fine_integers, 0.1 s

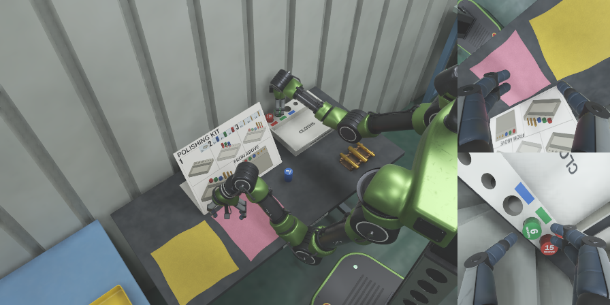R 754 -271 951, 1 2 -100, -65 76 0, 53, tips 0 -35 146, 12 35 146, -12 35 147. L 525 341 1062, 0 0 -100, 77 64 0, 76, tips 0 47 146, 12 -46 147, -12 -46 147. Base. Camera -19 817 2321, 45 -43 -78, -76 -65 -8
75373,-27085,95072,-10879,29296,177,5283,0,-3537,14573,1152,3459,14605,-1151,3454,14652,52506,34127,106154,-13351,-28419,-5,7569,0,4718,14564,1151,-4561,14660,-1152,-4561,14660,0,0,0

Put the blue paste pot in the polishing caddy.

72380,-23870,99707,-11731,29020,230,5262,0,-3529,14578,1151,3482,14604,-1152,3477,14651,52494,34140,106155,-13356,-28430,-24,7600,0,4744,14564,1151,-4567,14678,-1152,-4567,14678,9,7,1
